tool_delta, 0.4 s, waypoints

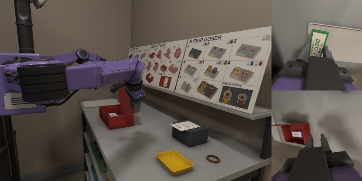R 0 213 734, 4 88 48, 47 41 -78, 28. L -130 296 1398, 0 100 0, -93 0 -36, 47. Base. Camera 1225, 0 18 98, 100 -2 0

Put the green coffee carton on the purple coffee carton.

R500500500 L500500500500500500491 B446500500
